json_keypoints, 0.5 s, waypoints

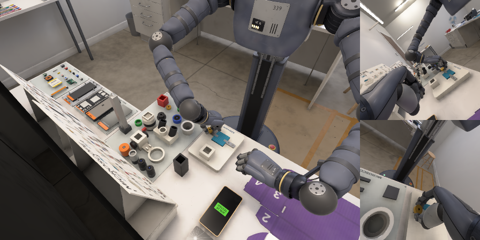R 438 -33 40, 0 0 -100, -92 39 0, 16, tips 13 32 124, 23 63 125, 9 63 125, -10 41 58, -21 40 53. L 572 168 146, -11 -49 -86, 18 85 -50, 0, tips 21 -44 80, 18 -47 124, 6 -44 74, -10 -40 66, -22 -39 60. Base. Camera 942 232 754, -50 -42 -75, -59 80 -5
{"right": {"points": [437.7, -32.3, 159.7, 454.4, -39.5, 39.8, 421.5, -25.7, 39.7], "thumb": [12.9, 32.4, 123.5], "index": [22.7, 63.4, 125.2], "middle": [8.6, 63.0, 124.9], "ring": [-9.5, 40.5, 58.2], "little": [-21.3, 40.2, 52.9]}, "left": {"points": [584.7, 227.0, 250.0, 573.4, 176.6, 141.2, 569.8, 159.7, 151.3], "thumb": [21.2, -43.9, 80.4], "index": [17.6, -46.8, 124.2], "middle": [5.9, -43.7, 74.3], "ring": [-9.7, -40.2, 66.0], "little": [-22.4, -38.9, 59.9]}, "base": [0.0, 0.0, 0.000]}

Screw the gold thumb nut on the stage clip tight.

{"right": {"points": [437.1, -34.3, 160.0, 444.6, -41.0, 40.0, 429.0, -28.0, 40.0], "thumb": [22.2, 70.6, 103.3], "index": [20.3, 42.8, 116.7], "middle": [5.4, 42.9, 114.9], "ring": [-10.3, 42.6, 55.6], "little": [-21.4, 41.4, 50.7]}, "left": {"points": [584.5, 225.6, 250.4, 573.2, 175.4, 141.6, 569.6, 158.5, 151.6], "thumb": [21.7, -44.6, 81.1], "index": [17.4, -48.1, 125.0], "middle": [5.9, -43.4, 74.2], "ring": [-9.8, -40.3, 66.2], "little": [-22.2, -39.0, 60.5]}}
